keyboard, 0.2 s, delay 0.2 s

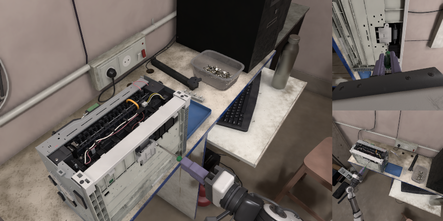R 45 576 396, -74 0 67, -13 -98 -14, 15. Camera 1521, -1 70 71, 100 1 0

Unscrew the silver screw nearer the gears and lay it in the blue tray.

> a3 r1 w1 x15
